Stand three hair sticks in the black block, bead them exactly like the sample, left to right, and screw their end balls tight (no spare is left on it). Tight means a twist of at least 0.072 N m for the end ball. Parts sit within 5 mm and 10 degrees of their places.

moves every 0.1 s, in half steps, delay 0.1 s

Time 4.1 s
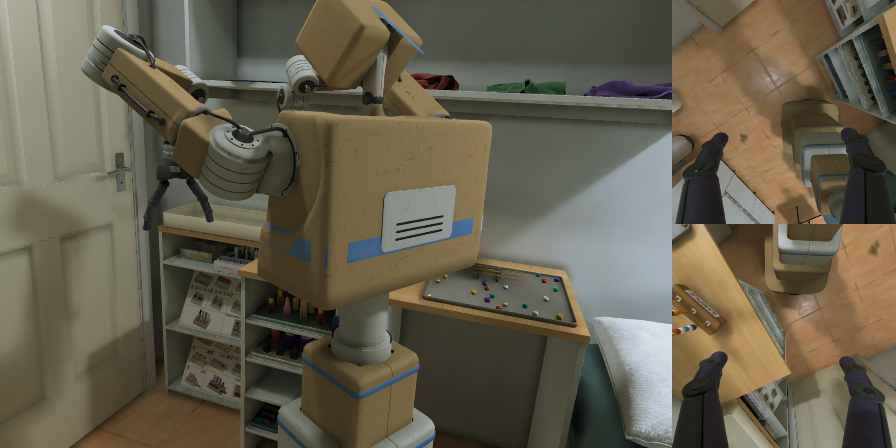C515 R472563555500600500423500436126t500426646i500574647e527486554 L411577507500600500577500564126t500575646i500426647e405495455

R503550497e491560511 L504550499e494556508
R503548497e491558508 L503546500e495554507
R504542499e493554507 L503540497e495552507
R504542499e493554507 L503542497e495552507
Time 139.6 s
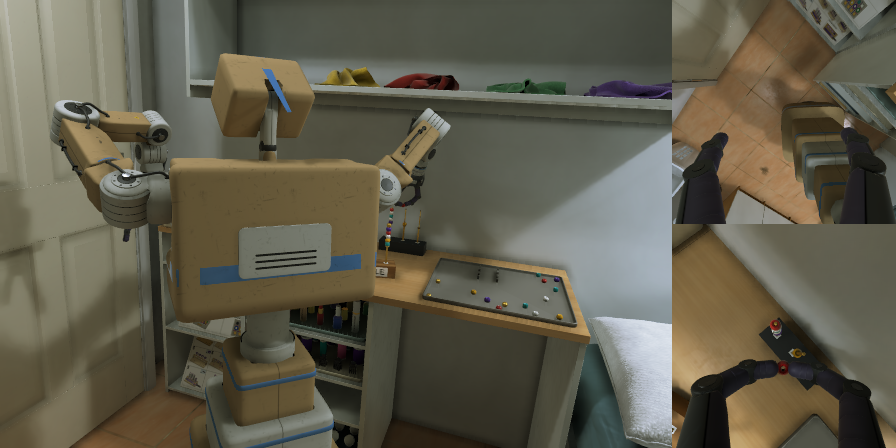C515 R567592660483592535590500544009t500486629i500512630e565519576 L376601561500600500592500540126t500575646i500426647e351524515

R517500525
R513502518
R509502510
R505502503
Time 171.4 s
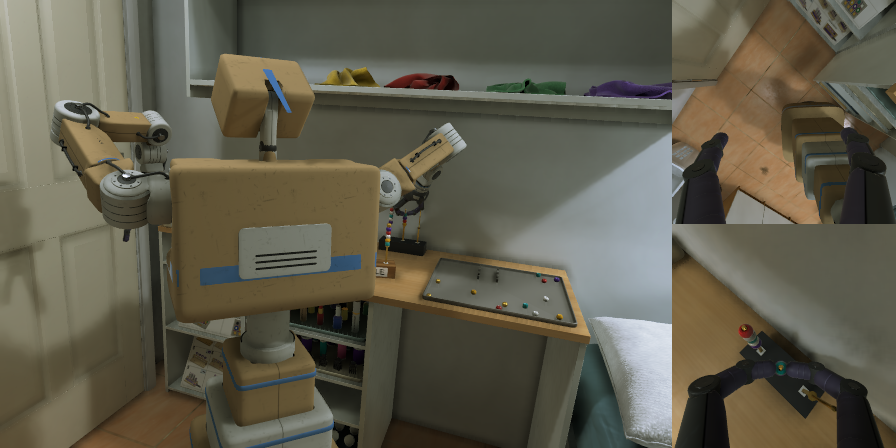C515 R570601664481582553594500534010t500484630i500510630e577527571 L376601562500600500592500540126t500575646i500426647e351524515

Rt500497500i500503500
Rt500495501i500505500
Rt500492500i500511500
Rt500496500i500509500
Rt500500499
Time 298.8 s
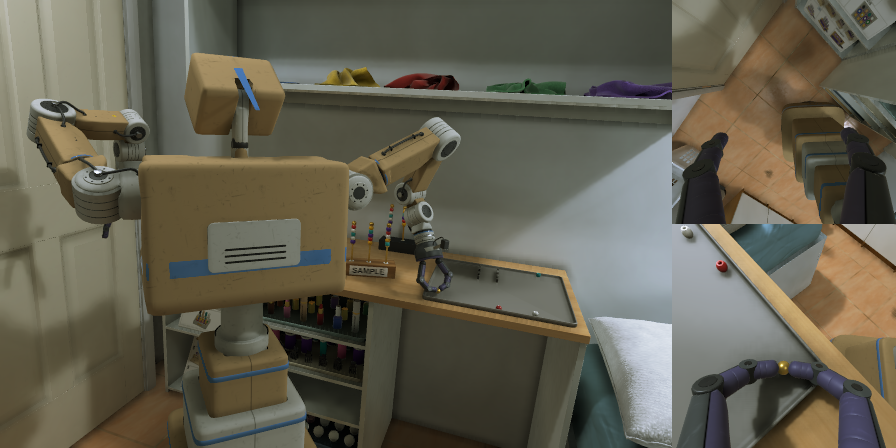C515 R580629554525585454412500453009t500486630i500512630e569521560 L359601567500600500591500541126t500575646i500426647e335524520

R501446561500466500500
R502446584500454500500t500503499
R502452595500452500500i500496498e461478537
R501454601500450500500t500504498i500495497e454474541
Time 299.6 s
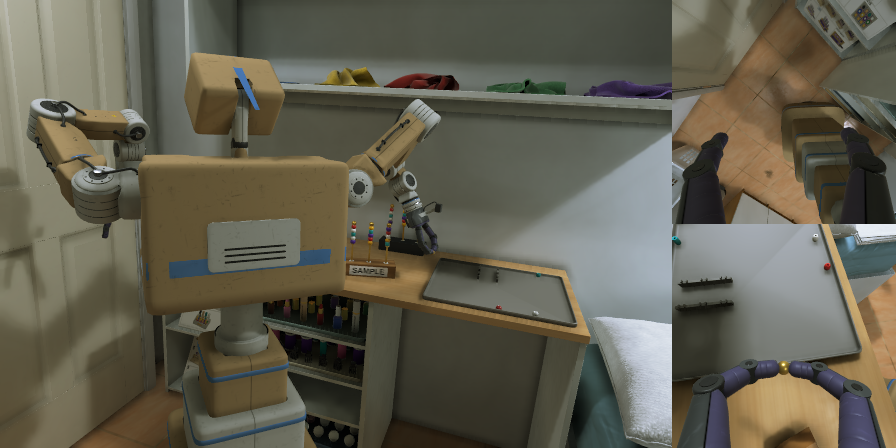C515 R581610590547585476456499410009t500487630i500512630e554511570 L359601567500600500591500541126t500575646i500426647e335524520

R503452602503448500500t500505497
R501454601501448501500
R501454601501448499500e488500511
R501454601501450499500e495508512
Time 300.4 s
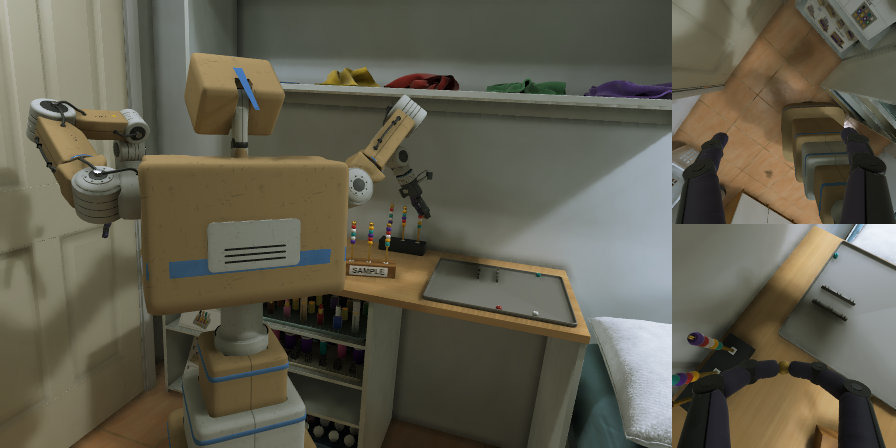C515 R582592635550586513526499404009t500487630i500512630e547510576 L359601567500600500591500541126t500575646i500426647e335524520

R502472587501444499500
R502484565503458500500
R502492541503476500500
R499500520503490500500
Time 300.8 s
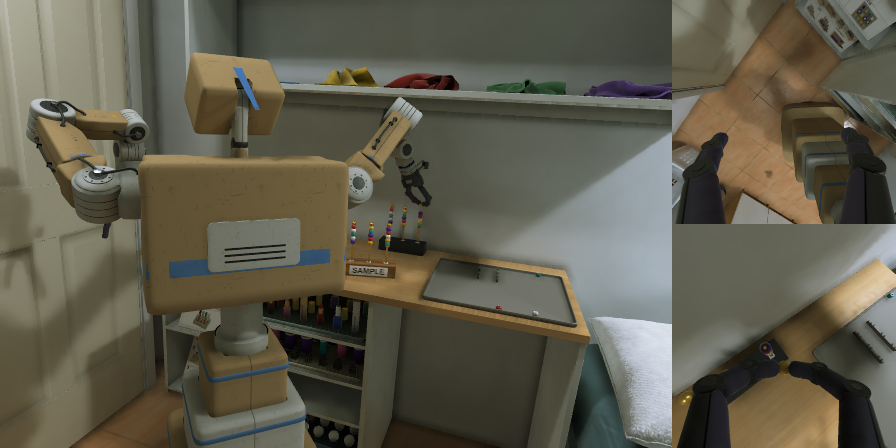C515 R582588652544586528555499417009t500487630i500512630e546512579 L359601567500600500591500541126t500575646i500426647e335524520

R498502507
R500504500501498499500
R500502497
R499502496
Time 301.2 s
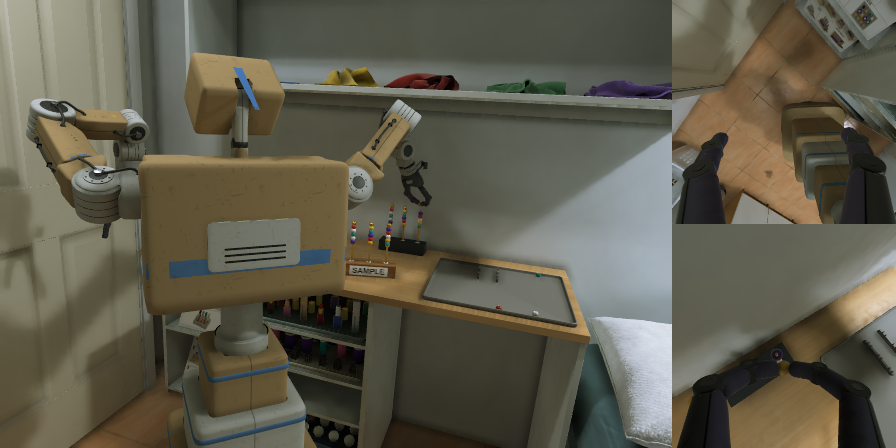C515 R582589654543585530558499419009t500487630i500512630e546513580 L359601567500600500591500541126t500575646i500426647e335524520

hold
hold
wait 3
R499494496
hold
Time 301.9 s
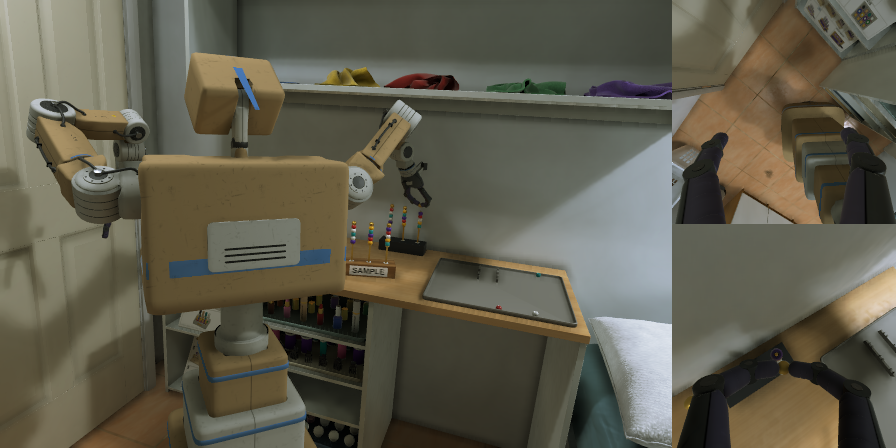C515 R582589654543585530558499419009t500487630i500512630e546513580 L359601567500600500591500541126t500575646i500426647e335524520

hold
hold
R501498501
R504498507
R508502512
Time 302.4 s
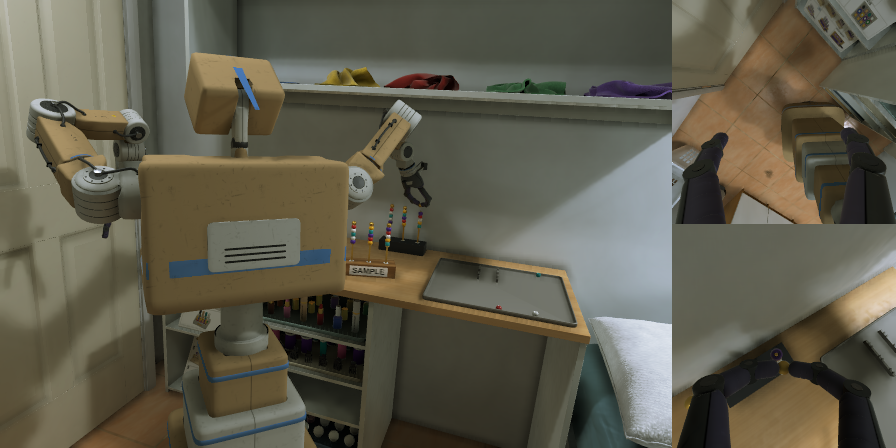C515 R582590655543585530558499419009t500487630i500512630e546514581 L359601567500600500591500541126t500575646i500426647e335524520

R509504513
R506506510
R502506506
R501510501
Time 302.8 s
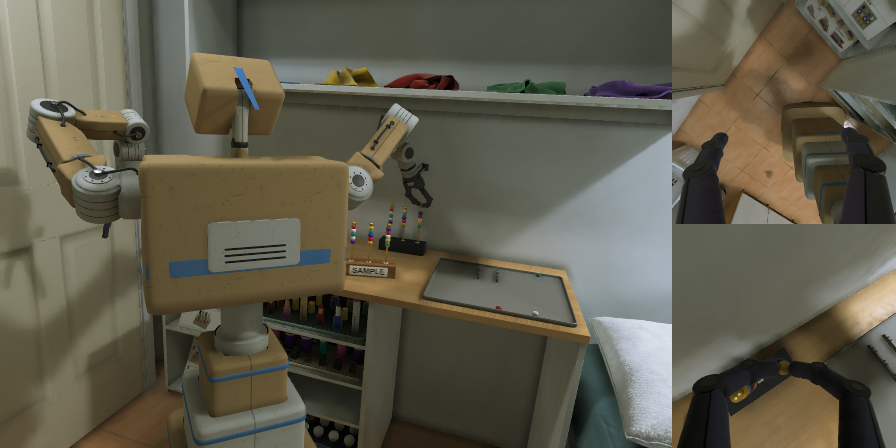C515 R584591658543585530558499419009t500487630i500512630e545516583 L359601567500600500591500541126t500575646i500426647e335524520

R501512499
R500512497
R499510496
R499508496
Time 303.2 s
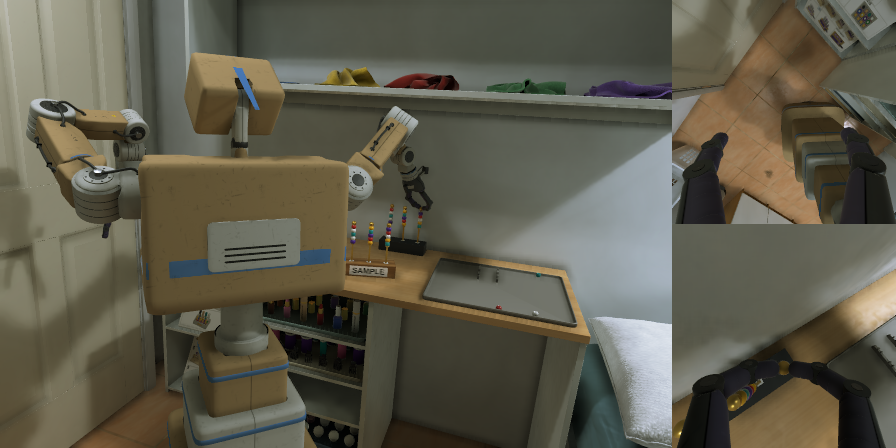C515 R584594659543585530558500419009t500487629i500512630e545517584 L359601567500600500591500541126t500575646i500426647e335524520

hold
R500504497
R499500496
hold
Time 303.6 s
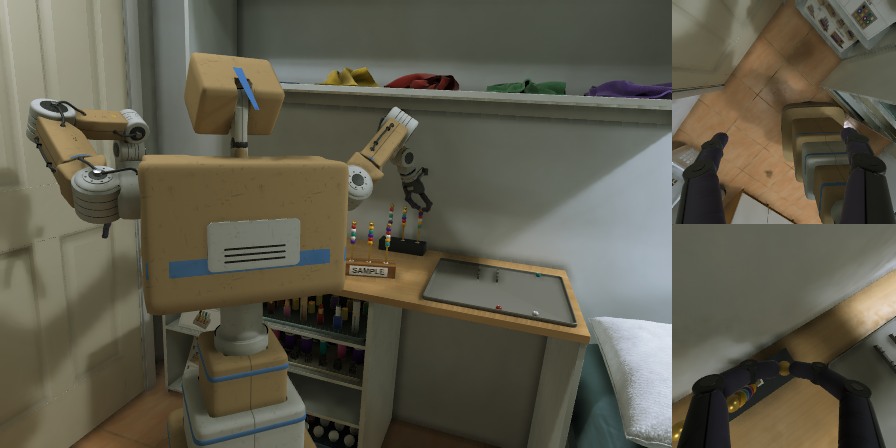C515 R584595658543585530558500419009t500487629i500513630e545518584 L359601567500600500591500541126t500575646i500426647e335524520

hold
Rt500503499i500493496
Rt500501500i500497499
Rt500499500i500501500
Rt500497500i500503500
Rt500495500i500505500
Rt500491501i500508500
Rt500493501
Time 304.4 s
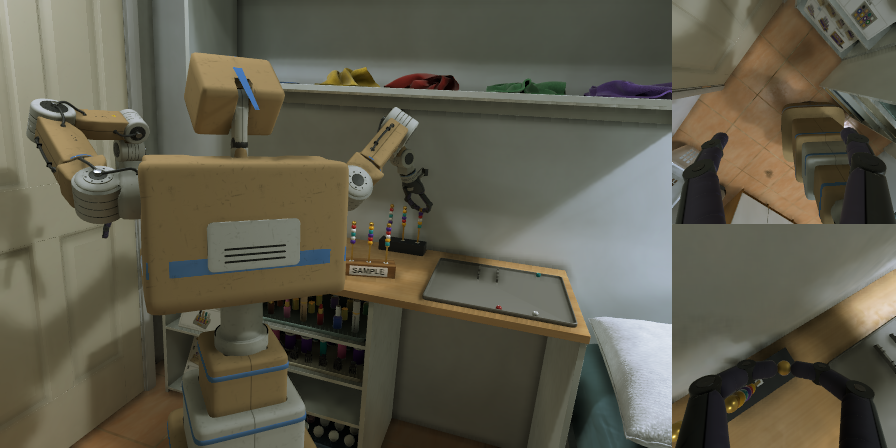C515 R584596658543585530558499419017t500483629i500516630e545518584 L359601567500600500591500541126t500575646i500426647e335524520

Rt500497501i500504500
Ri500501500
hold
R500494497
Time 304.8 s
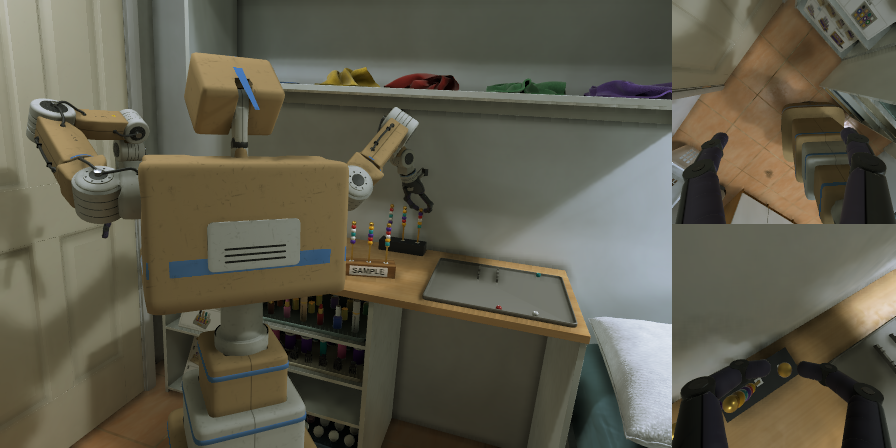C515 R584595658543585530558499419026t500478630i500521631e545518584 L359601567500600500591500541126t500575646i500426647e335524520

R499484496
R498472494
R495454486
R493444477
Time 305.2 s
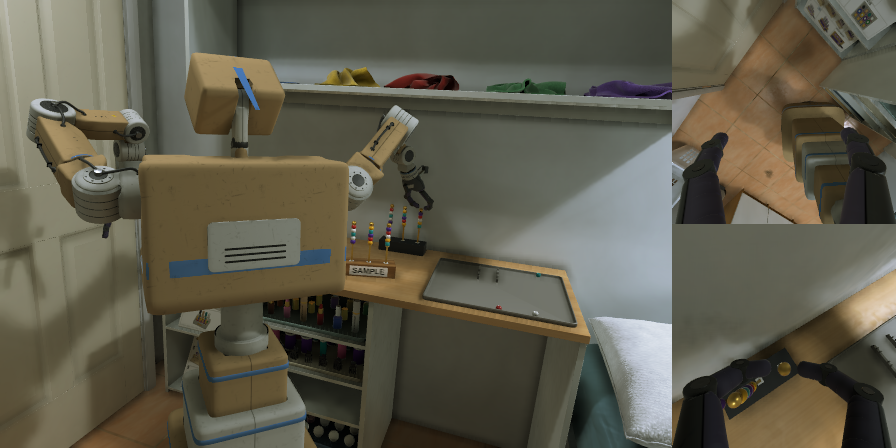C515 R584590658543585530558500419026t500479630i500521631e545515583 L359601567500600500591500541126t500575646i500426647e335524520

R490452474
R491468478
R495484486
hold
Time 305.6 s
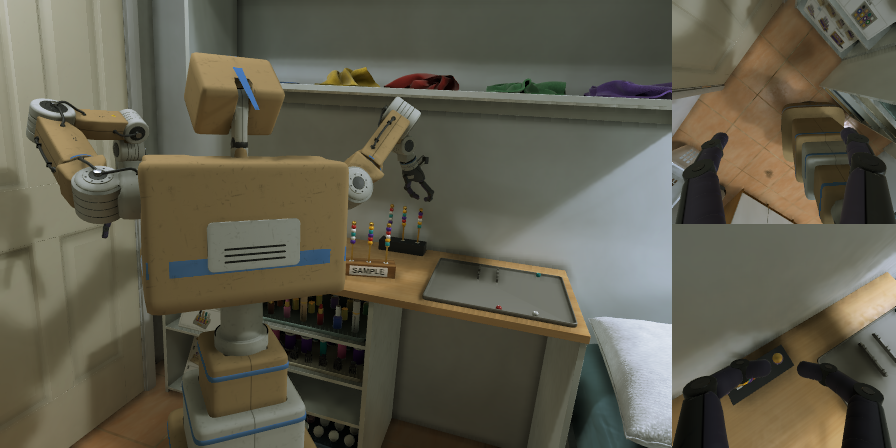C515 R583584654543585530558500419026t500479630i500521631e545510578 L359601567500600500591500541126t500575646i500426647e335524520

R499496496
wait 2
Rt500494506i500506506
Rt500479515i500522515
Rt500461517i500540517
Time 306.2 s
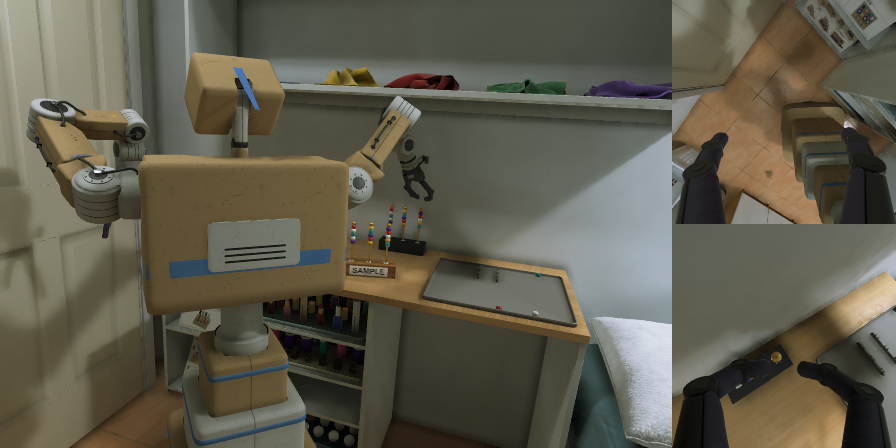C515 R583584654543585530558499419033t500475634i500525634e545510578 L359601567500600500591500541126t500575646i500426647e335524520

Rt500457509i500545509
Rt500473502
Rt500484498
Ri500505499
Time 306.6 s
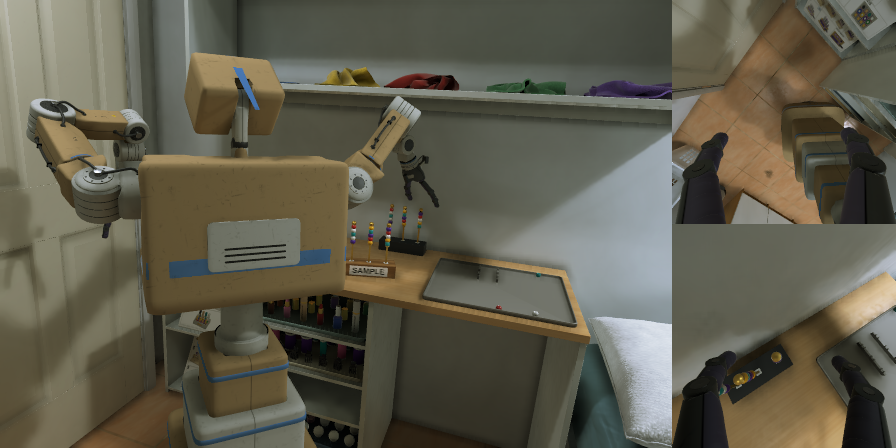C515 R583584654543585530558499419124t500431647i500571647e545510578 L359601567500600500591500541126t500575646i500426647e335524520

hold
hold
R502496496 B500500501
R503496492 B500500503
R506496489500502500500 B499500505
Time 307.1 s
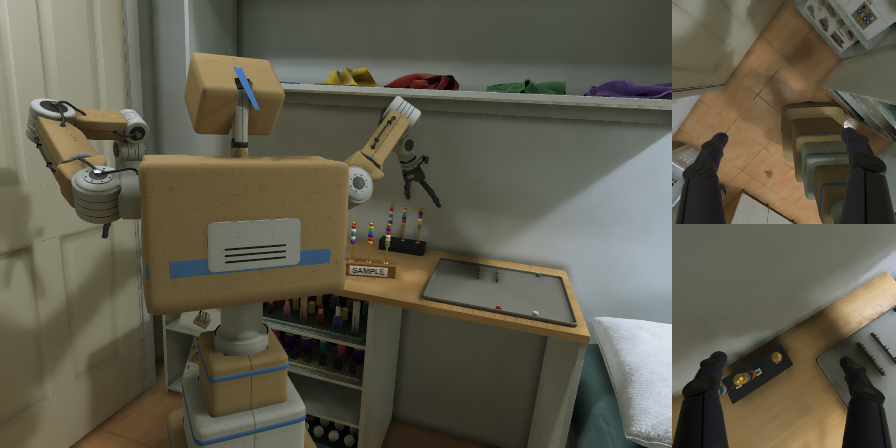C515 R582584654543585530558499419126t500425646i500574647e545510578 L359601567500600500591500541126t500575646i500426647e335524520

R511496485500504500500 B499499506
R514496482 B499499508
R518496481500504500500 B498499510
R520496477500506500500 B498498512
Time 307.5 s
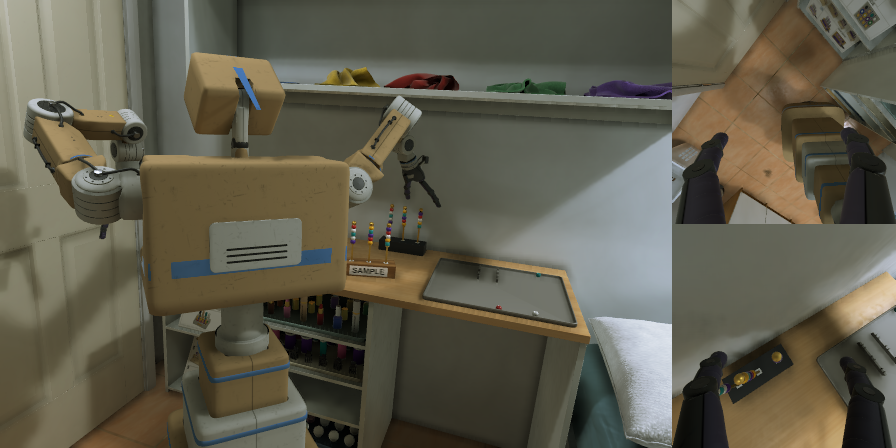C515 R582584654543585530558499419126t500425646i500574647e546510578 L358601565500600500590500543126t500575646i500426647e335524517

R523496474500506500500 B498498513
R526496475500506500500 B497498515
R527496470500506500500 B497498516
R530496465501506499500 B497498518
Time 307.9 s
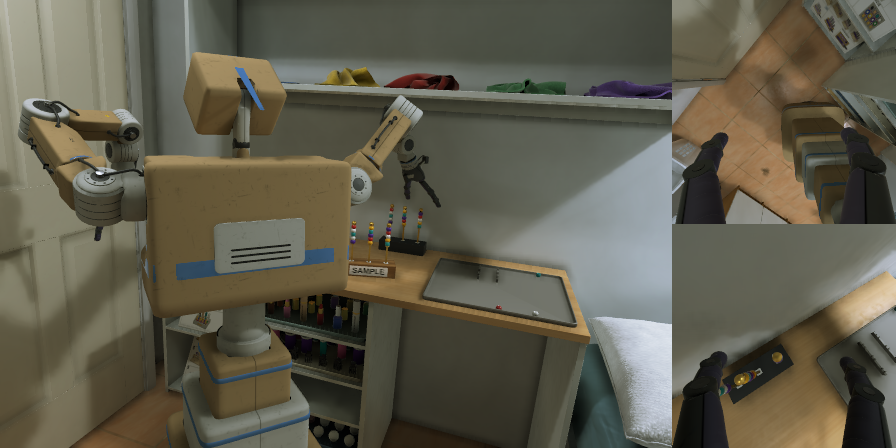C515 R583584654543585530558500419126t500425646i500574647e547510579 L356601560500600500588500547126t500575646i500426647e335524511

R533496465500508500500 B496498519
R535494464500508500500 B496497520
R536496462500510500500 B496497522
R538498461500510500500 B496497523
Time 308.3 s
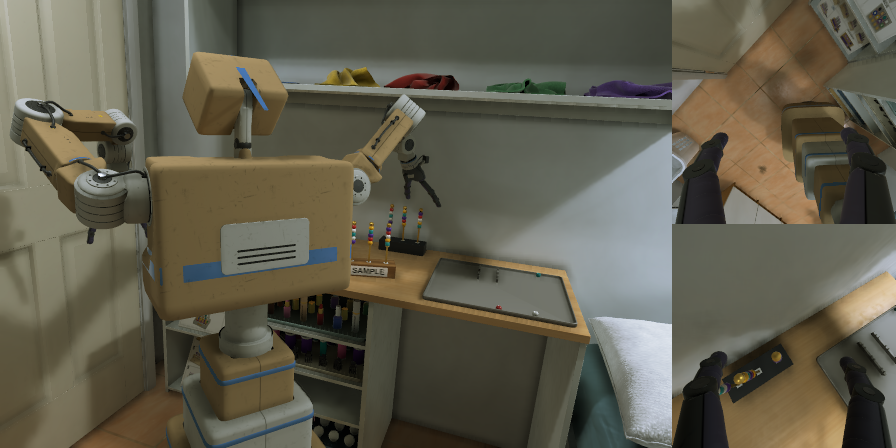C515 R582584654542585531558500419126t500425646i500574647e549509579 L354601553500600500585500552126t500575646i500426647e336524504

R539496460500510500500 B496497523
R541496456500510500500 B495497524
R542496457499510499500 B495497524
R542496457499510499500 B495496525
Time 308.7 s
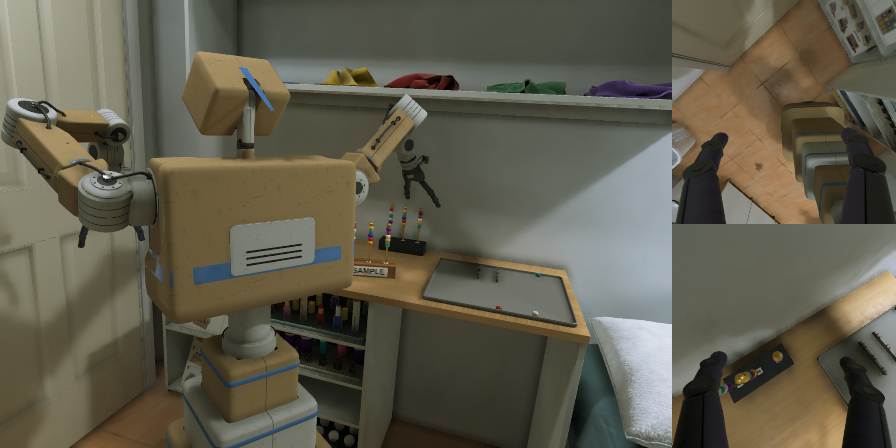C515 R582584654542585530558500419126t500425646i500574647e550509579 L352601545500600500582500558126t500575646i500426647e338524494

R542496457501510499500 B496496526
R542496457501510499500e526506475 B496497525
R541496456500510500500 B495497525
R541496456500510500500 B495497525
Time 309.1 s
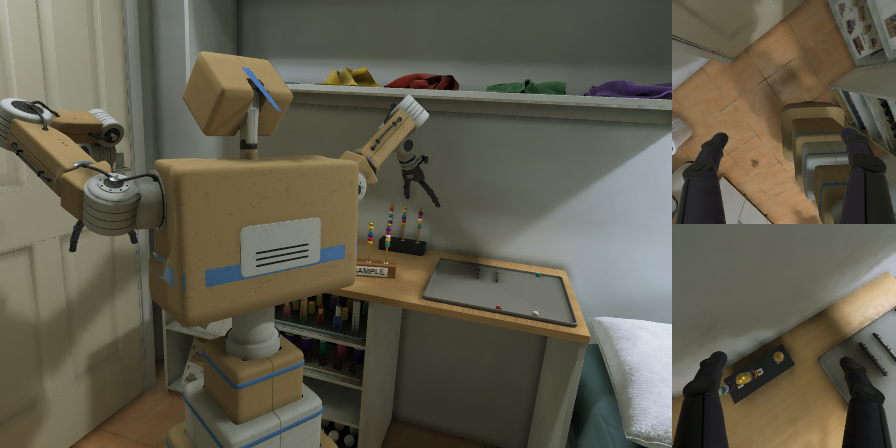C515 R582584654543585531558500419126t500425646i500574647e551510579 L351601537500600500577500564126t500575646i500426647e340524485

R542496457500510500500 B496497525
R542496460499510499500 B496497524
R540496461499510499500 B495497523
R539496460500510500500 B495496523
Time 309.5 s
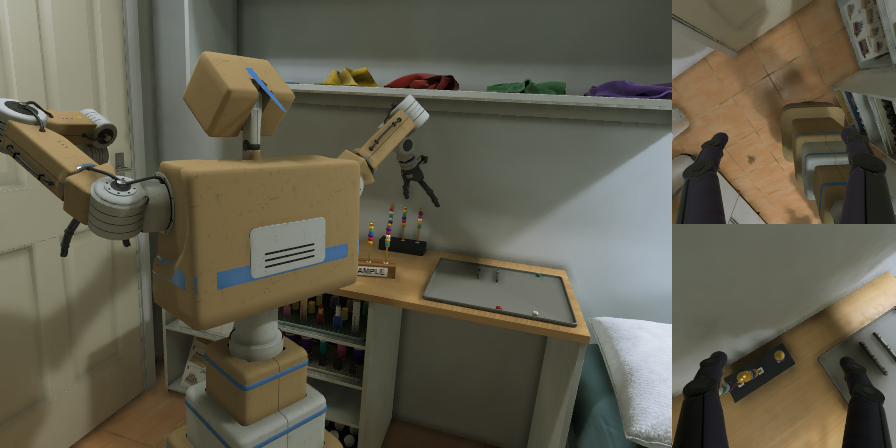C515 R582584654543585531558500419126t500425646i500574647e551509580 L350601528500600500572500569126t500575646i500426647e343524476

R538496461500508500500 B496497522
R536498462500508500500 B496497521
R533496465500508500500 B496497520
R532496469500508500500 B497498518
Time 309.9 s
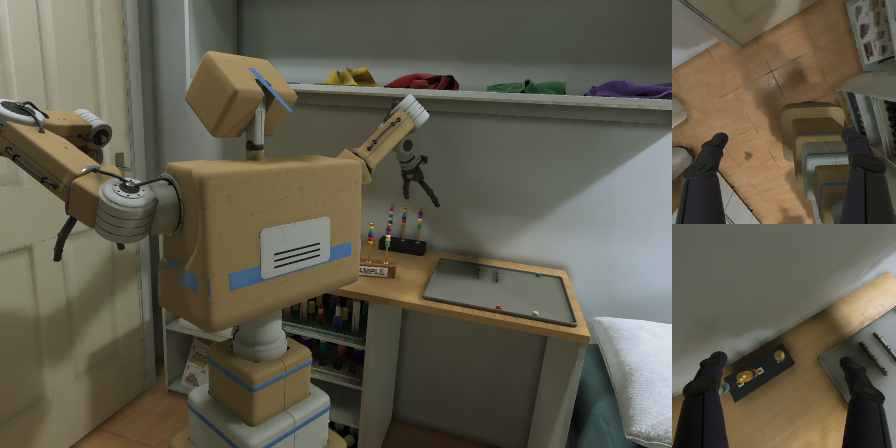C515 R581583654542585531559500419126t500425646i500574647e551509580 L350601521500600500568500573126t500575646i500426647e347524469

R530496471500508500500 B497498517
R527496470500506500500 B497498516
R526496475500504500500 B498498514
R523498477499504499500 B498498513
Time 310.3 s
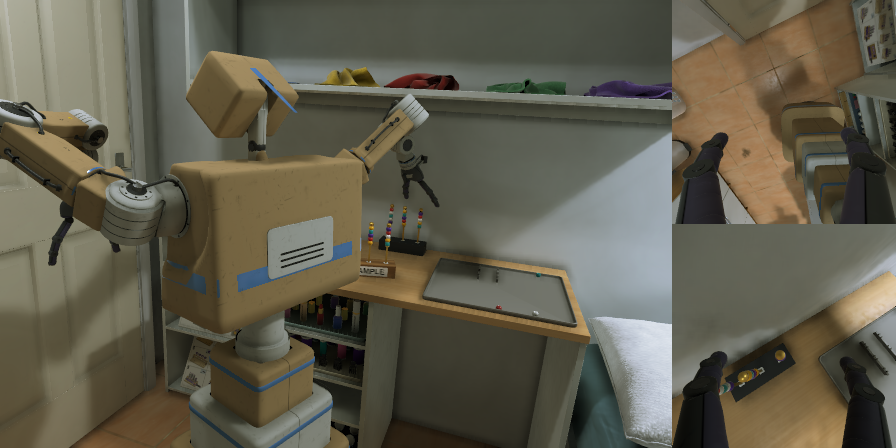C515 R581584654542585531559500419126t500425646i500574647e551509580 L351601516500600500564500577126t500575646i500426647e349524463

R518496481499506499500 B498498511
R515496484 B498499509
R512496487 B498499507
R509496486500502500500 B499499506
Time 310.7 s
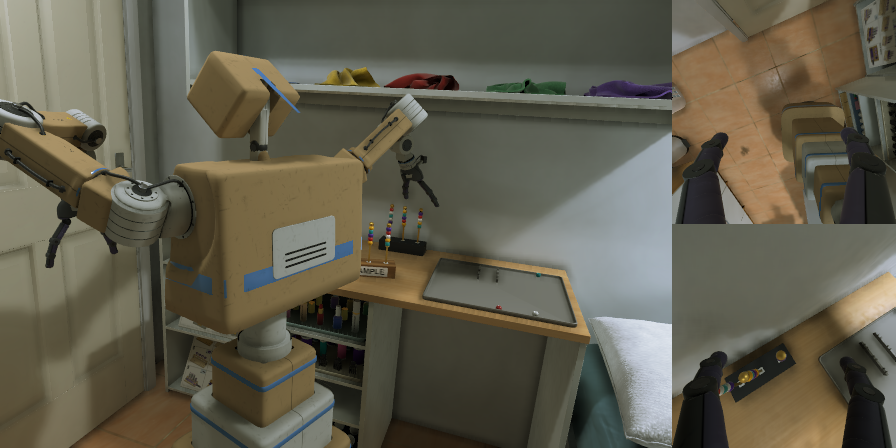C515 R581583655543585531559499419126t500425646i500574647e550509580 L351601512500600500562500578126t500575646i500426647e351524460

hold
R502498496
hold
hold
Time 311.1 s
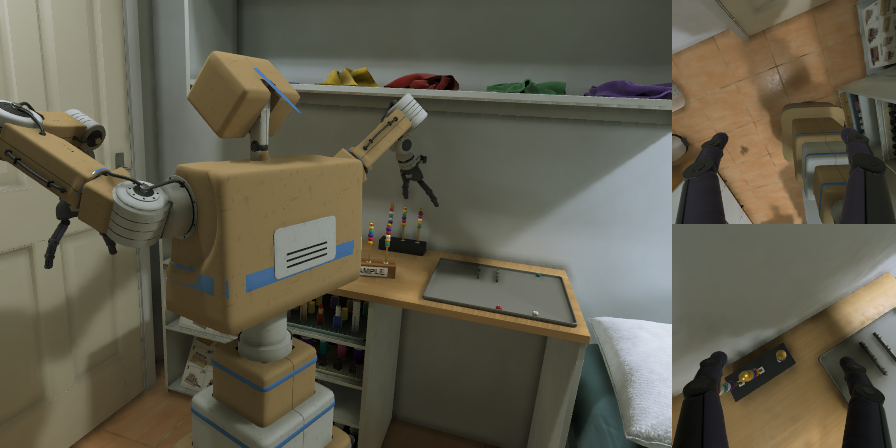C515 R581584655543585530559499419126t500425646i500574647e550509581 L351601512500600500562500579126t500575646i500426647e351524459

R508498503487506525500t500503500i500496500
R515502511472514549500t500512500i500488500e455522585
R513502515471516552500e437534610
R510498515478516541500t500510499i500490499e443556607
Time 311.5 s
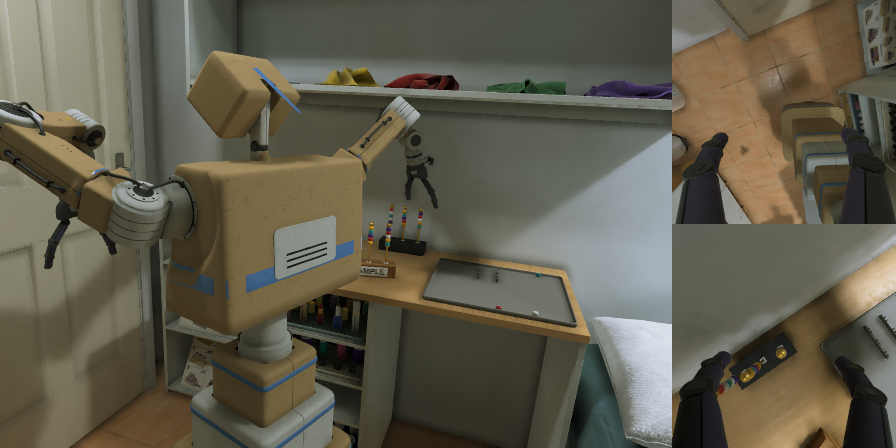C515 R583585656521597514552501415112t500435647i500564647e543513595 L351601512500600500562500579126t500575646i500426647e351524459

R508496512482518537500t500507499i500489499e468586590
R509496508483518532500t500506500i500489500e497608569
R506496498486516520500t500506500i500488500e510586539
R502496493494516508500t500506500i500487500
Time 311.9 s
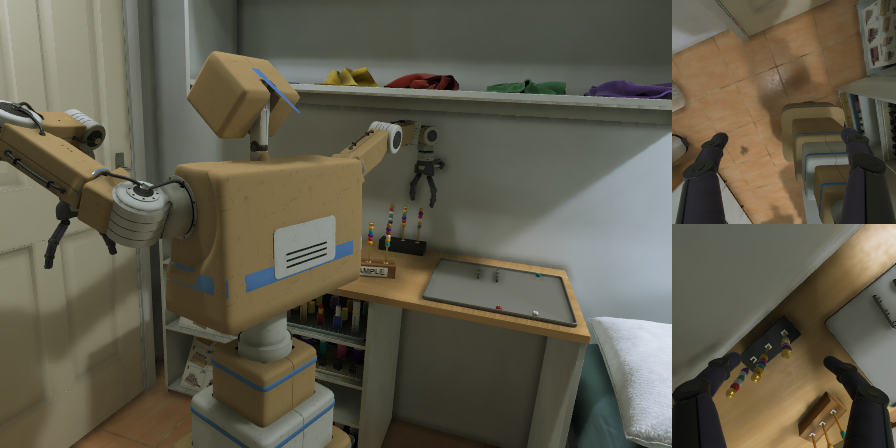C515 R584584658502600501541500409091t500444646i500551647e540530608 L351601512500600500562500579126t500575646i500426647e351524459

Rt500507500i500488500
R499500496500504503500t500508500i500488500
Rt500508500i500488500
Rt500508500i500488500
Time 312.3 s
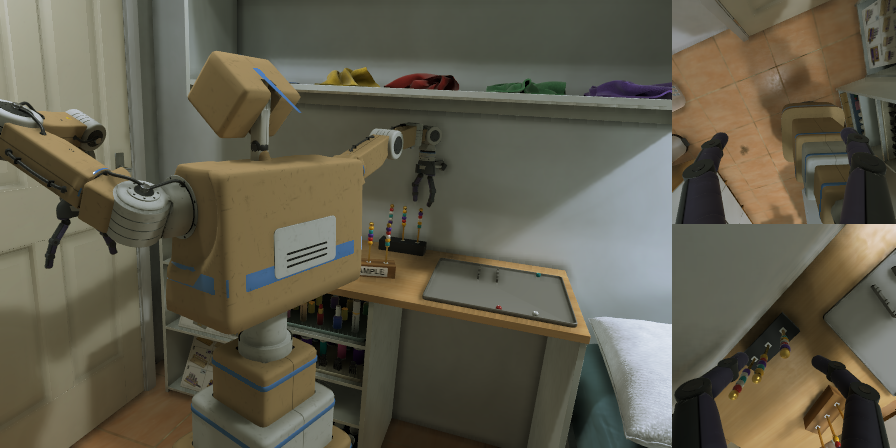C515 R584585658500600500537500407067t500453646i500537647e540532609 L351601512500600500562500579126t500575646i500426647e351524459

Rt500508500i500488500
Rt500509500i500488500
Rt500512500i500490500
Rt500512500i500495500
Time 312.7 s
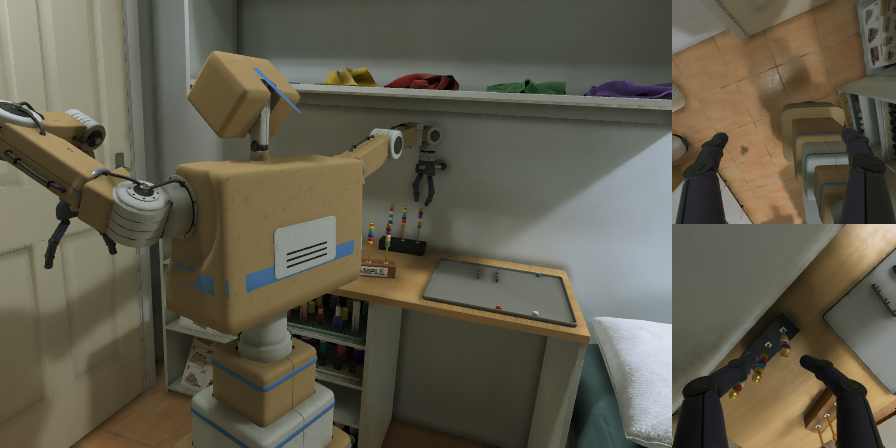C515 R584585658500600500537500407042t500464646i500523647e540532609 L351601512500600500562500579126t500575646i500426647e351524459

Rt500512500i500496500
Rt500509500i500499500
Rt500502499i500493498
Rt500505500i500499500
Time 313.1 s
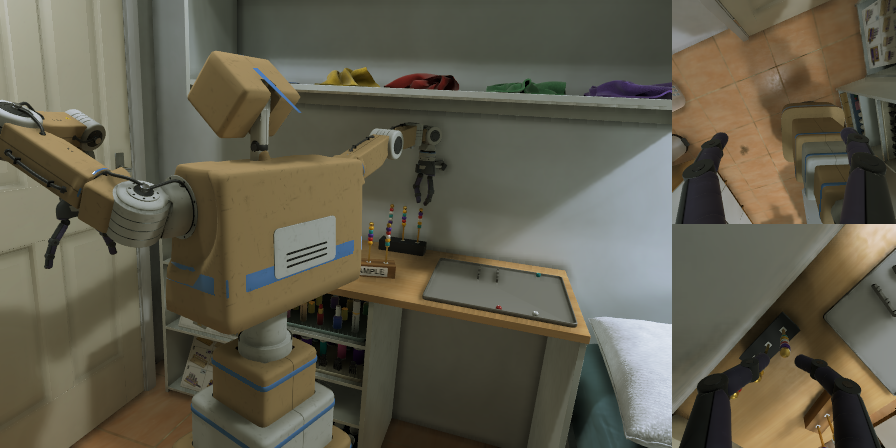C515 R584585658500600500537500407027t500476646i500519646e540532609 L351601512500600500562500579126t500575646i500426647e351524459

Rt500503499i500496499
Rt500506499i500493498
R499498496t500501500i500499500
R498502494501500499500i500504501
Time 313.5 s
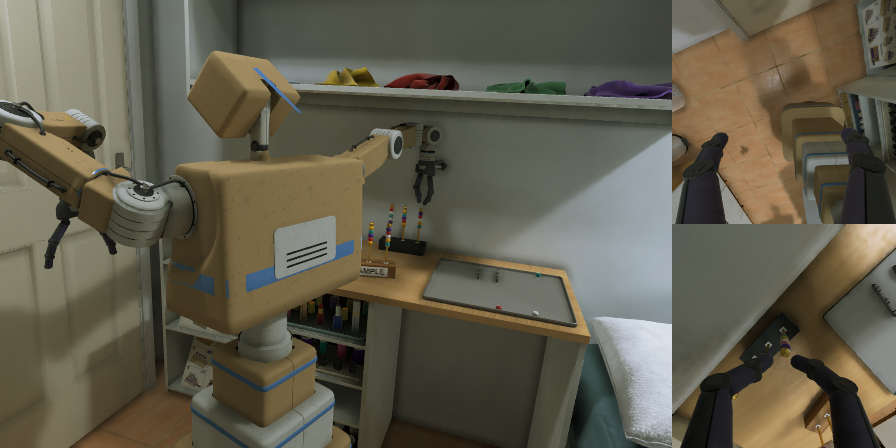C515 R584585658500600500537500407016t500481645i500513645e540532609 L351601512500600500562500579126t500575646i500426647e351524459

R498508494t500499501
R498516494
R499522493
R499520493
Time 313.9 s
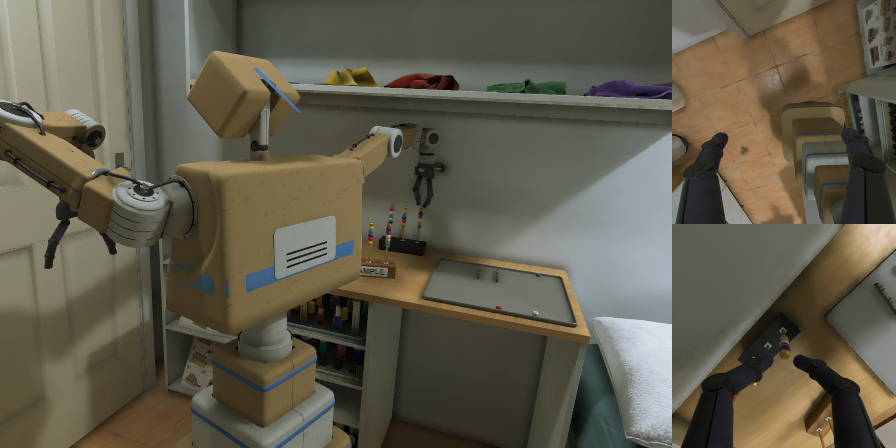C515 R583589657500600500537500407023t500480646i500519646e540530608 L351601512500600500562500579126t500575646i500426647e351524459

R499514496
R500508497
R500504497t500505500i500496500
hold
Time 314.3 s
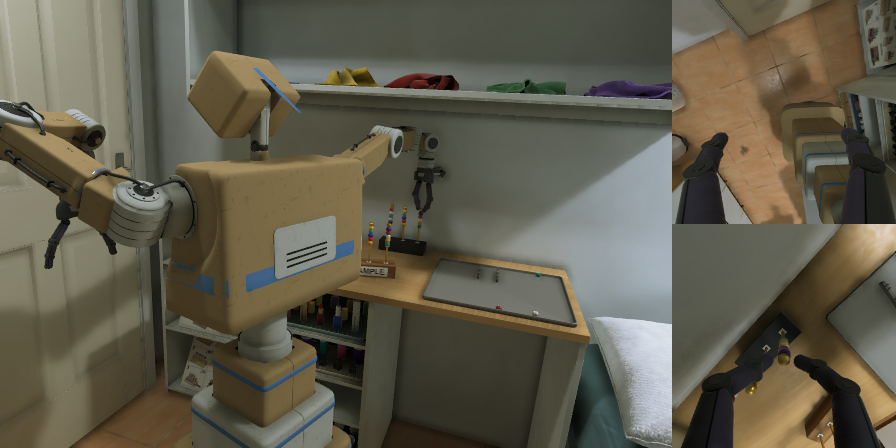C515 R583592657500600500537500407022t500481646i500519646e540530608 L351601512500600500562500579126t500575646i500426647e351524459

Rt500505500i500496500
Rt500504500i500496500
Rt500503499i500496499
Rt500501500i500500501
Rt500503498i500495498
Rt500507497i500490496
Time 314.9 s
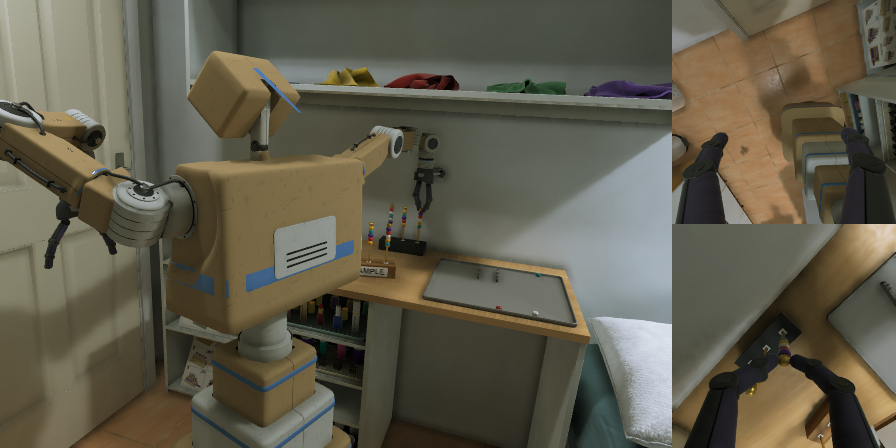C515 R583592657500600500537500407013t500486646i500515647e540530608 L351601512500600500562500579126t500575646i500426647e351524459

R499496496500506500500t500509496i500486494
R499496496500528500500t500508497i500488495
R500496497500552500500
R500498497500580500500
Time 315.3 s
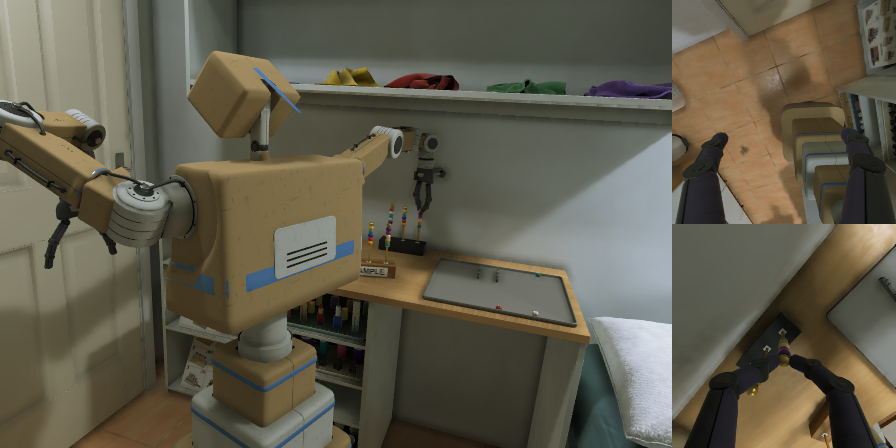C515 R583592657500600500524500403009t500487645i500513646e540532609 L351601512500600500562500579126t500575646i500426647e351524459

R502498496500598500500e495536515
R500498497500608500500
R499498496500608500500
R499498496500608500500
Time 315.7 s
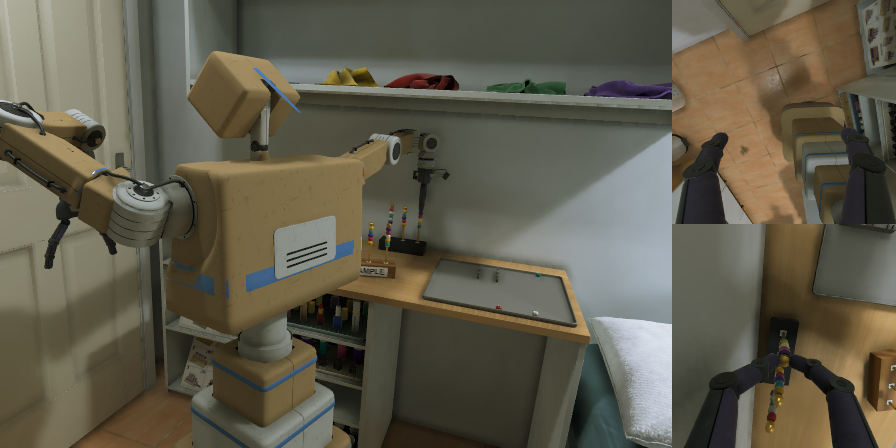C515 R583592658501600500455500411009t500487645i500513646e539538612 L351601512500600500562500579126t500575646i500426647e351524459

R499498496500608500500
R502498496500608500500
R500498497500610500500
R500498497500610500500
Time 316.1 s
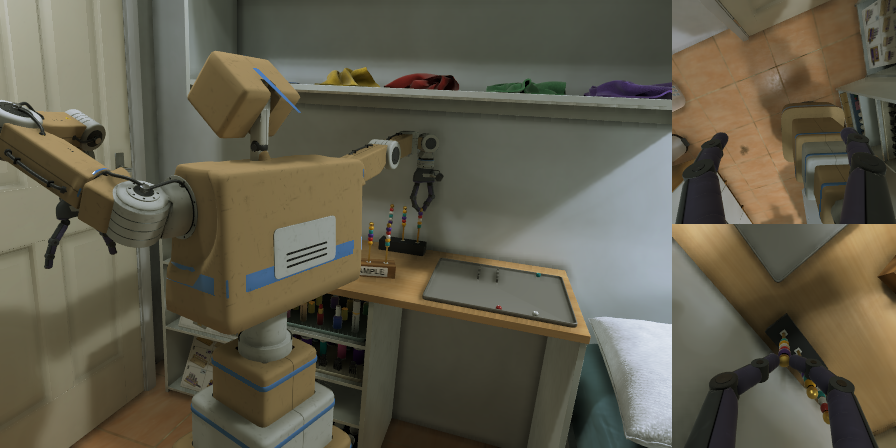C515 R583592658501600499405500468009t500487645i500513646e540541612 L351601512500600500562500579126t500575646i500426647e351524459

R499498496500610500500e497494500
R500498494500610500500
R500498497501610499500e500498500
R500498497501608499500e500498500
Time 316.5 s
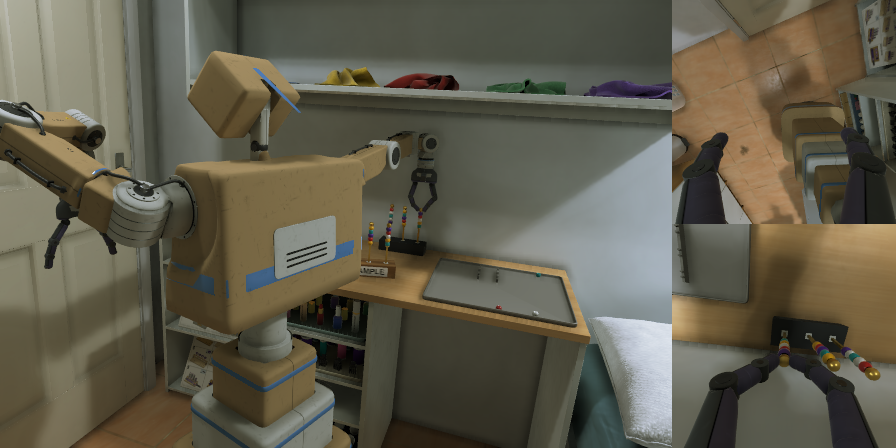C515 R583592658500600499411501546009t500487645i500513646e540541612 L351601512500600500562500579126t500575646i500426647e351524459

R500498497501608501500
R502498496501610501500e501500499
R502498496500610500500
R500498497500610500500
